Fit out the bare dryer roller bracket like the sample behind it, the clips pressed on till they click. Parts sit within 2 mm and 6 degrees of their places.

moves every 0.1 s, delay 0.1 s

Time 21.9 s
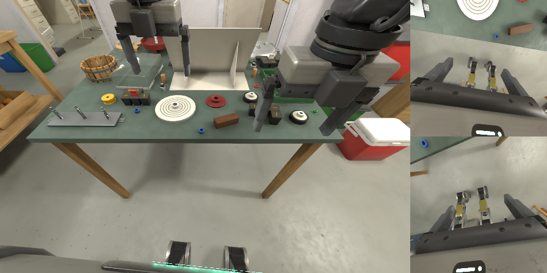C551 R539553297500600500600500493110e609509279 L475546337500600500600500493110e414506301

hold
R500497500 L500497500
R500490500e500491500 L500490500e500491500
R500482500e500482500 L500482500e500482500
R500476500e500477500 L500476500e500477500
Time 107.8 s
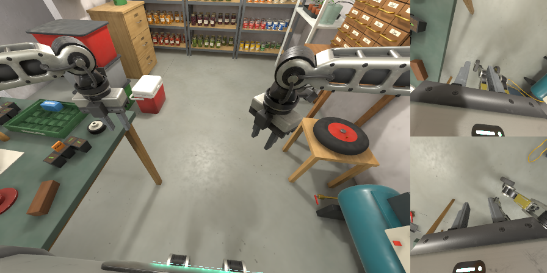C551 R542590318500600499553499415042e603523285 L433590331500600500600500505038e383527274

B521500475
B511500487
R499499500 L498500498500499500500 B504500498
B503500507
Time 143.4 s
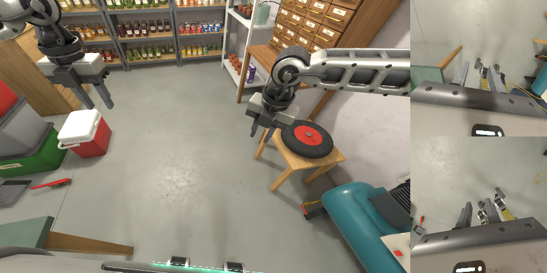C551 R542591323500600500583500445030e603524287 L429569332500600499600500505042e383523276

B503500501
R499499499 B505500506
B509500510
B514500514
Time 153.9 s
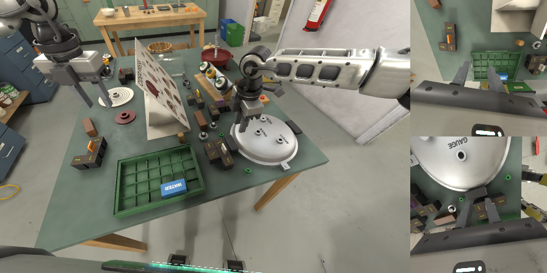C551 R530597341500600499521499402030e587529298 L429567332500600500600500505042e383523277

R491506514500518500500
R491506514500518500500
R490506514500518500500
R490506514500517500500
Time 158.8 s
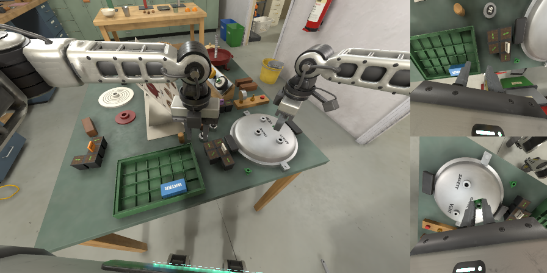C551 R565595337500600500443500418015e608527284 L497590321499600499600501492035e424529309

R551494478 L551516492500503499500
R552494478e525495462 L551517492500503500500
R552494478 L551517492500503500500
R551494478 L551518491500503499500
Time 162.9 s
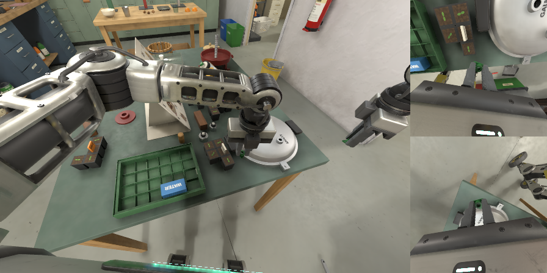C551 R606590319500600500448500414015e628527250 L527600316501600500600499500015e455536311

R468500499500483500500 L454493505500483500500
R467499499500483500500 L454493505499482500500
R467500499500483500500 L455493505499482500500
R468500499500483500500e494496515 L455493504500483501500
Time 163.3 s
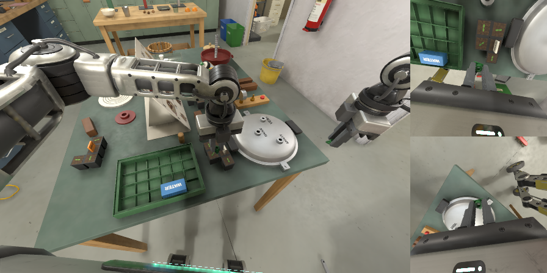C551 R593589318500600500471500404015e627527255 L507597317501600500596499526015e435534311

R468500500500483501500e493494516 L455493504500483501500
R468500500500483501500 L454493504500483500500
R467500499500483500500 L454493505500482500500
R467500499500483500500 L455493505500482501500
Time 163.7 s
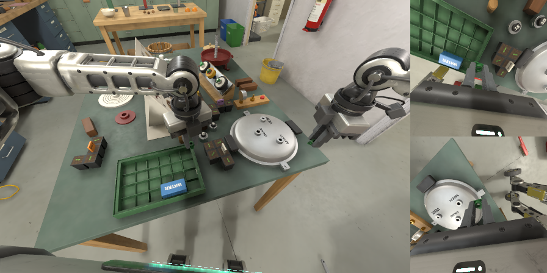C551 R579589318500600500496500400015e624525262 L487594319500600500586499550015e416532306

R468500499500483500500 L456493504499483501500e464493479
R470500499500484500500 L457493504500484500500e466494478
R475500500500487500500 L465495504500487500500e473495479
R482500500500490501500 L475497502500490500500
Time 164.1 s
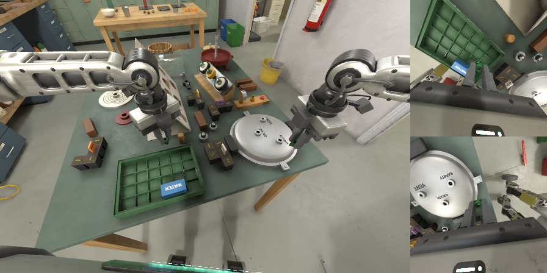C551 R565590317500600500522500402015e619525270 L468591321500600500571500571015e400530297

R491499500 L487497501
hold
R500500500500500500500
hold
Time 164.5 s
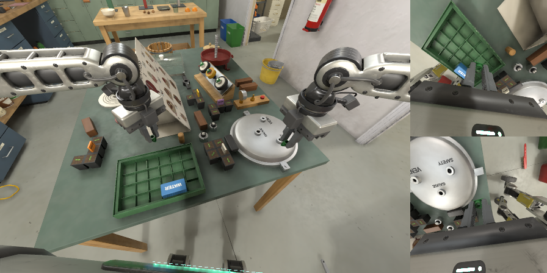C551 R560589317500600500530500405015e617524273 L461589321500600500564500577015e395529292

hold
B498500495
B494500486
L500500500 B489500476
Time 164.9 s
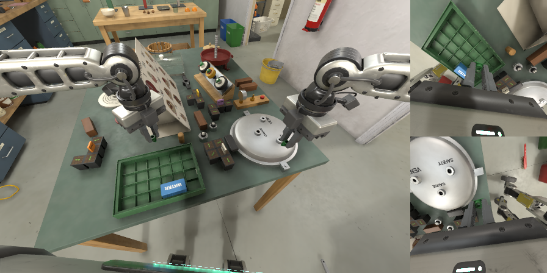C551 R560589317500600500530500405015e617524273 L461589321500600500564500577015e395529292

R501500499 L501500500 B485500466
R501500499 B482501457
B478501448
R500500499 B475502441
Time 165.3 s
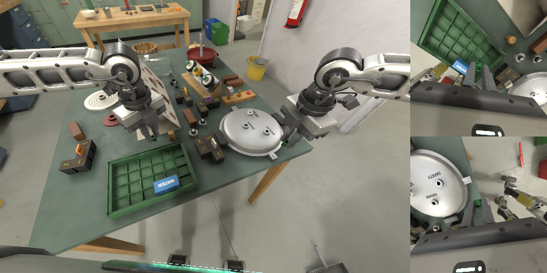C551 R560589317500600500530500405015e617524273 L461590322500600500564500577015e395529292

B472502435
B470502429
R500500500 L501500500 B469502425
B467502422
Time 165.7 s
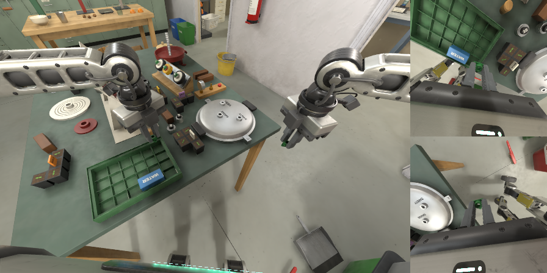C551 R560590317500600500530500405015e617524273 L461590322500600500564500577015e396529292

B466502420
B466503419
B466503419
R500500500 B467503421
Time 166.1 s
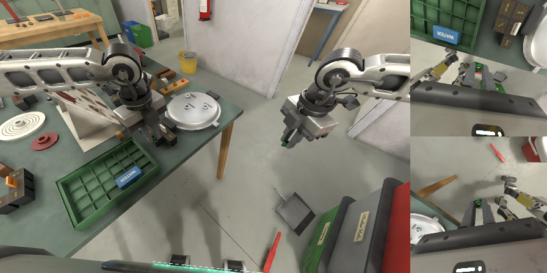C551 R560590317499600500530500405015e617524273 L462589322500600500564500577015e396529293

B468502425
B470502429
B473502435
L499500500 B476501441
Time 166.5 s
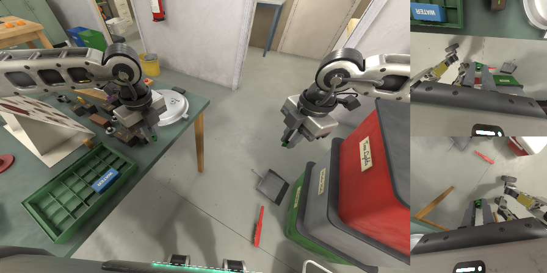C551 R560590317499600500530500405015e617524273 L462590322500600500564500577015e396529293

R499500501 B479501449
B482501457
B485501466
R499500501 L499500500 B489500476
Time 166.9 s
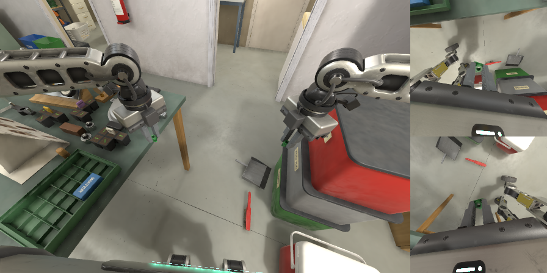C551 R560590317499600500530500405015e617524273 L461589322500600500564500577015e395529293

B494500486
R499500501 L499500500
B498500497
B494500495
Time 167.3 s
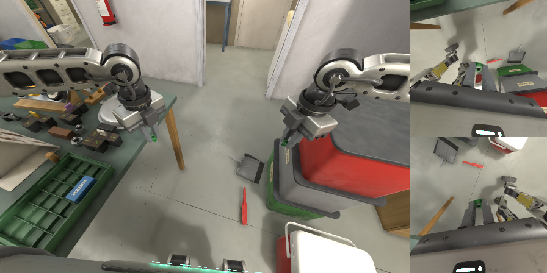C551 R560589317500600500530500405015e617524273 L461589322500600500564500577015e395529293

B490500490
B486500487
B482500483
B477500479
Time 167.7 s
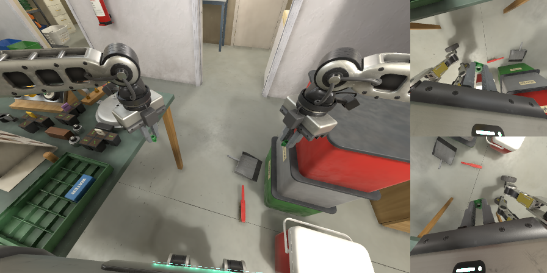C551 R560589317500600500530500405015e617524273 L461589321500600500564500577015e395529292

B474500476
L501500500 B471501473
B467501469
B463501465
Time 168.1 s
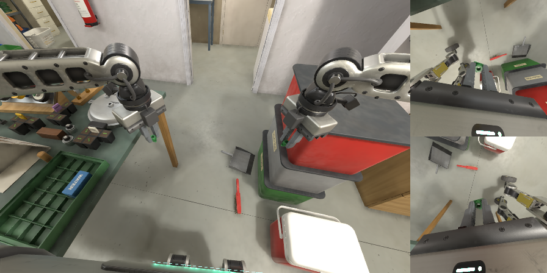C551 R560589317500600500530500405015e617524273 L461589322500600500564500577015e395529292

B460501462
R501500499 B457502460
B454502457
B451502454
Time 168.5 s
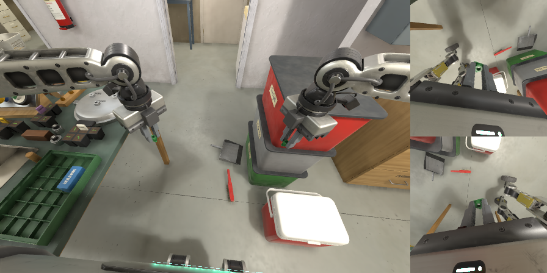C551 R560590317500600500530500405015e617524273 L461590322500600500564500577015e395529292

B448502451
B445503448
B442503445
B440503443
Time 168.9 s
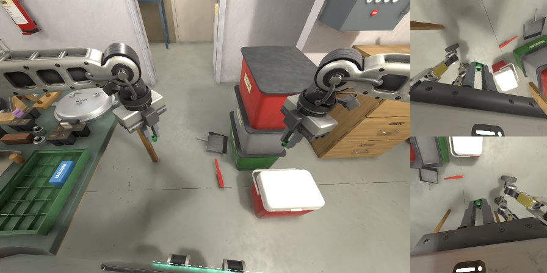C551 R560590317500600500530500405015e617524273 L461590322500600500564500577015e395529292

B438503441
B435504439
B433504437
R500499499 B432504436
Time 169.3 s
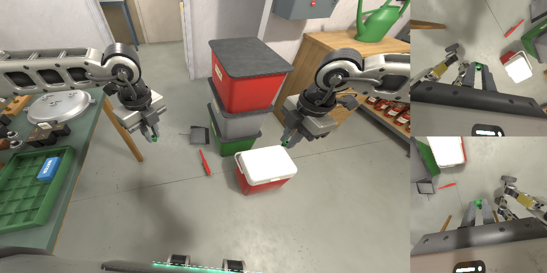C551 R560590317499600500530500405015e617524273 L461590322500600500564500577015e395529292

B430504434
R500500500 B428505432
B427505431
B426505430
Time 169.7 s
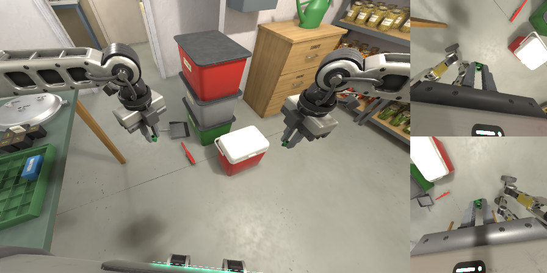C551 R560590317499600500530500405015e617524273 L461590322500600500564500577015e395529292

L500500500 B425505429
B425505429
B424505429
B424505428
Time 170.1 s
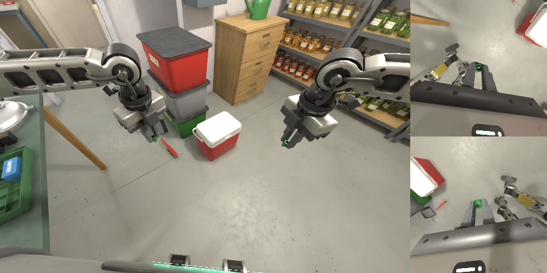C551 R560590317499600500530500405015e617524273 L461589322500600500564500577015e395529293

B424505427
B424505428
B424505429
B424505429
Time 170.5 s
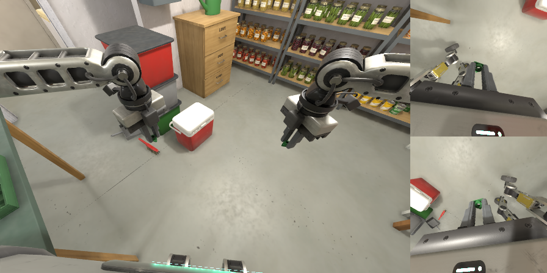C551 R560590317499600500530500405015e617524273 L461589322500600500564500577015e395529293

B425505429
B426505430
B428504431
B429504433
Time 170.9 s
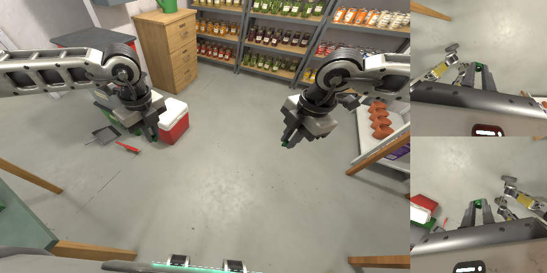C551 R560590317499600500530500405015e617524273 L461589322500600500564500577015e395529293

B430504434
B431504435
B434504437
B436504439
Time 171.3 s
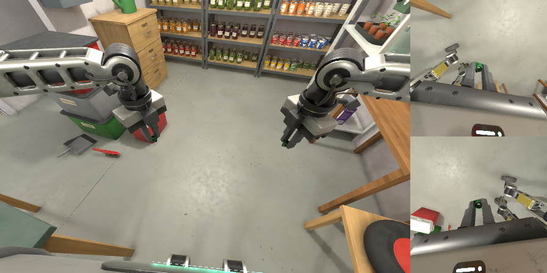C551 R560590317499600500530500405015e617524273 L462589322500600500564500577015e396529293

B438504442
B440503444
B442502446
B445502448
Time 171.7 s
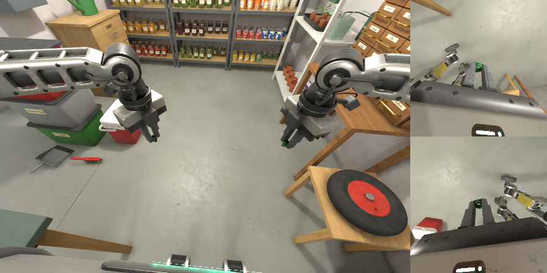C551 R560589317500600500530500405015e617524273 L462589322500600500564500577015e396529293

B448503451
B451503454
B454502457
B458501460
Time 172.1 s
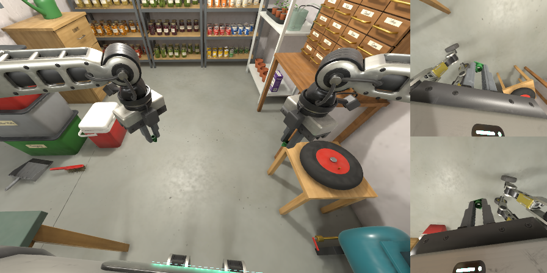C551 R560589317500600500530500405015e617524273 L462589322500600500564500577015e396529293

B461501463
R499500501 B464501466
L499500500 B468501469
B471501472
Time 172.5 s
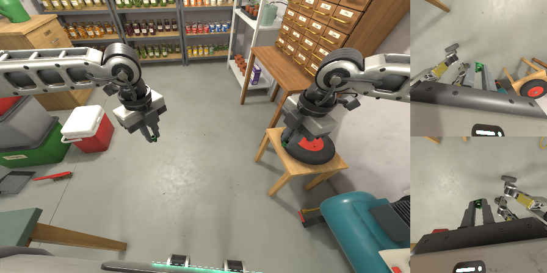C551 R560589317500600500530500405015e617524273 L462589322500600500564500577015e396529293

B475501476
B479500480
B483500484
R499501501 L499500501 B486500487
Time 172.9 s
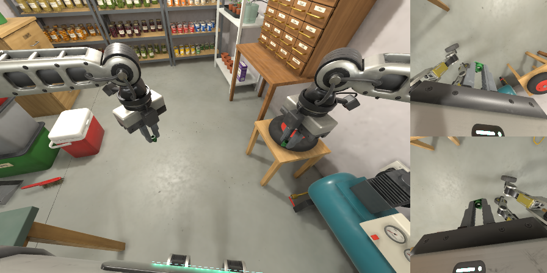C551 R560589317500600500530500405015e617524273 L461589322500600500564500577015e396529293

B490500491
B494500494
B497500498
B496500504
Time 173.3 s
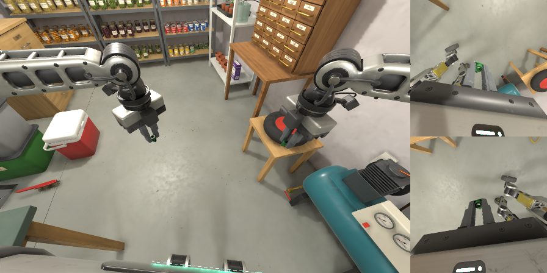C551 R560589317500600500530500405015e617524274 L461589322500600500564500577015e395529293

B491500510
L500500499 B483500516
R500499499 B476499523
B470499530
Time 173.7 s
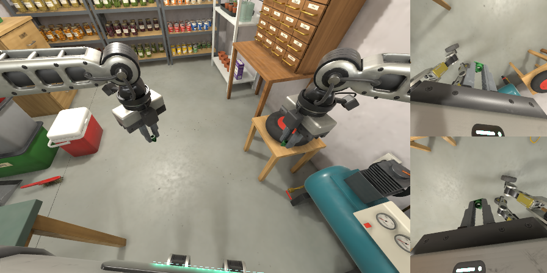C551 R560590317500600500530500405015e617524273 L461589321500600500564500577015e395529292

L499500499 B464499535
B458499541
R499499499 L499500499500499500500 B452498546
B448497551
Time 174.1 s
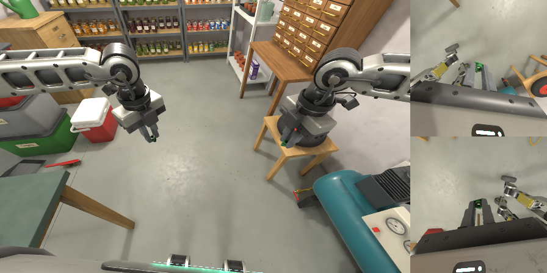C551 R560590317500600500530500405015e617524273 L461590321500600500564500577015e395529292

B443497556
R500500500 B439497560
B436496563
L500499499 B433496566
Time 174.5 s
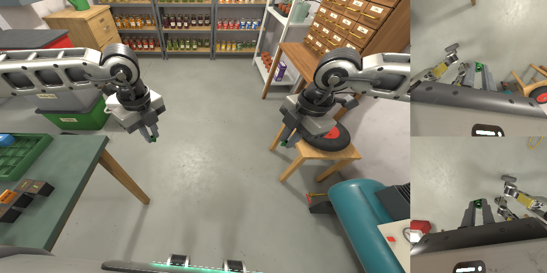C551 R560590317500600500530500405015e617524273 L461590321500600500563500577015e395529292

B431496569
R500500500 B429495570
B428495571
B427495572
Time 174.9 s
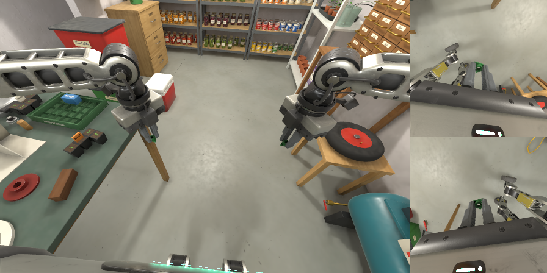C551 R560589317500600500530500405015e617524274 L461590321500600500563500577015e395529292

B427495572
B427495571
B429496570
B431496568
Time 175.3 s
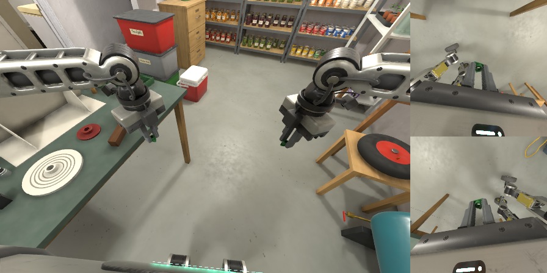C551 R560589317500600500530500405015e617524274 L461589321500600500563500577015e395529292

B434496566
B437496563
B440496559
B444497555
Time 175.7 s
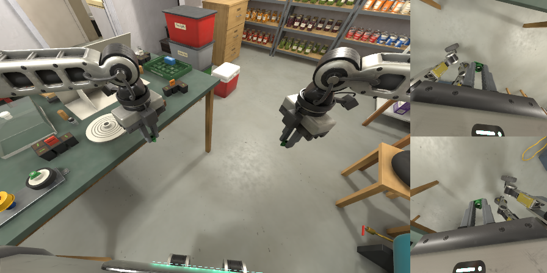C551 R560589317500600500530500405015e617524274 L461589321500600500563500577015e395529292

B449498550
B454498545
B460498540
R501500500 B466499534
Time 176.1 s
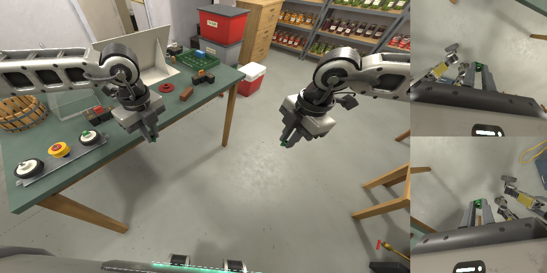C551 R560589317500600500530500405015e617524274 L461589321500600500563500577015e395529292

B472500528
B478500522
R501501500 L501500501 B484500515
B491500509
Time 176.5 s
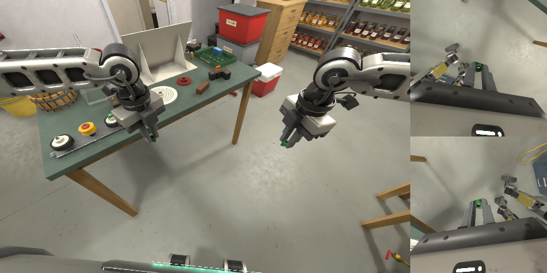C551 R560589317500600500530500405015e617524274 L461589321500600500563500577015e395529292

hold
hold
hold
hold
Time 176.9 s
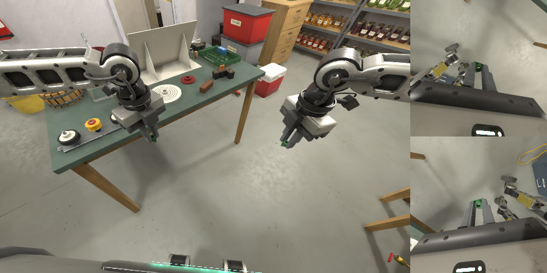C551 R560590317500600500530500405015e617524273 L461589321500600500563500577015e395529292

hold
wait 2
B503500504
B510500513
B518500524
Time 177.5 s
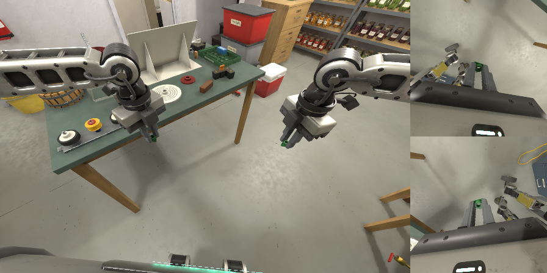C551 R560590317500600500530500405015e617524274 L461589322500600500563500577015e395529293

B525501535
B532502546
R499500501 L499500500 B539502555
B545502562
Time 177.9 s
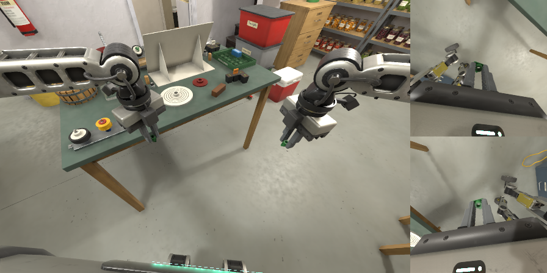C550 R560590317500600500530500405015e617524274 L461589322500600500563500577015e395529293

B549503568
L499500500 B553504573
R498500500 B555504577
B556504579
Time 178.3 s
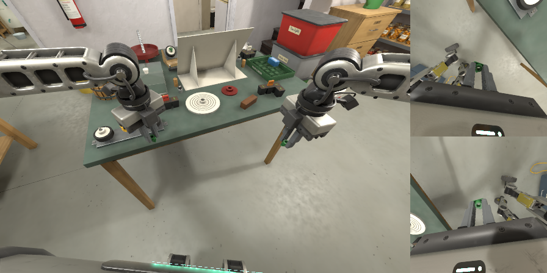C551 R560590317500600500530500405015e616524274 L461589321500600500563500577015e395529292

B556504579
B556504578
B554504575
B550503570
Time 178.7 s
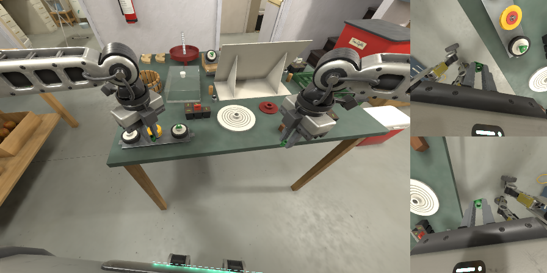C551 R559590317500600500530500405015e616524274 L461589321500600500563500577015e395529292

B546503564
L500500499 B541502557
B535502549
R501499499 B528501540
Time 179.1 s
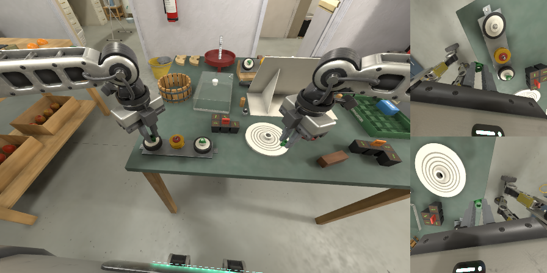C551 R559590317500600500530500405015e616524274 L461589321500600500563500577015e395529292

B521501529
L501499499 B513500518
R501500499
L501499500
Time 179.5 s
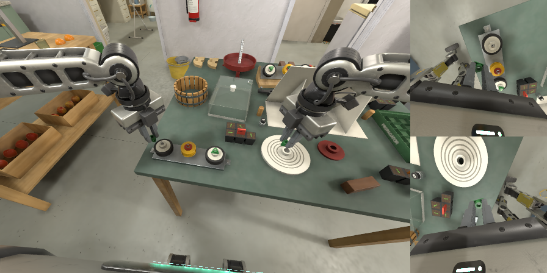C551 R560590317500600500530500405015e617524273 L461589321500600500563500577015e395529292

hold
hold
hold
hold
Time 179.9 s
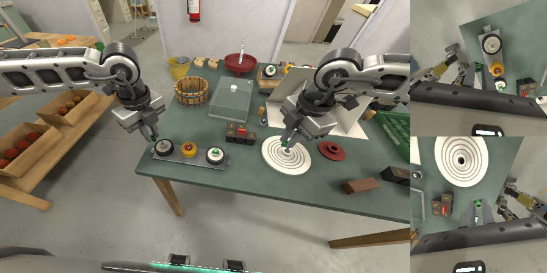C551 R560590317500600500530500405015e617524273 L461589322500600500563500577015e395529292

hold
L500501511500497500500
L500503523500495500500
L500510530500493500500
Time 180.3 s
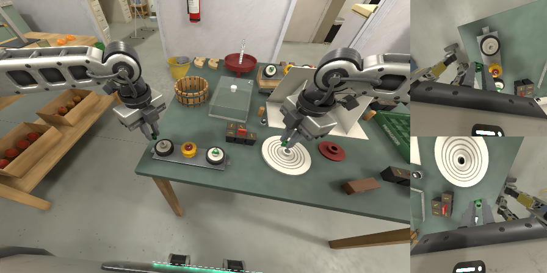C551 R560590317500600500530500405015e617524273 L461590325500600500561500579015e396529293

L499516530500493500500
L499518519500495500500
L500515507
L500509501
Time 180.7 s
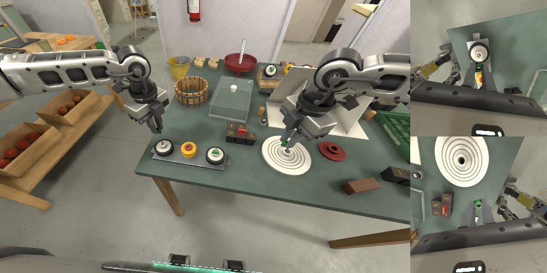C551 R560590317500600500530500405015e617524273 L461596335500600499554501584015e400532296

hold
hold
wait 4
L500511500
L500522500
